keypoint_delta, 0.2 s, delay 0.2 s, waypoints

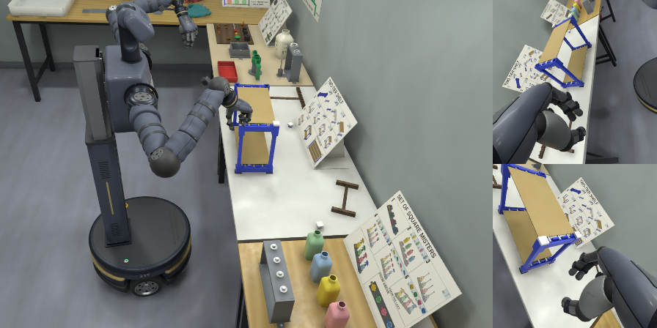R 29 867 1289, 0 100 1, 76 0 65, 37, tips 15 20 124, 24 72 125, 6 73 125, -10 40 66, -21 39 60. L -240 884 2017, 0 100 -1, -64 0 77, 16, tips 15 -31 124, 23 -63 125, 7 -62 125, -10 -40 66, -21 -40 59. Base. Camera 1222, 5 63 77, 100 -8 0

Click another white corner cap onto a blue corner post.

R481508401518501481484500518t500500500m500500500r500500500l500500500 L500500501502500496497500503t500500500i500501499r500500500l500500500 B499500500
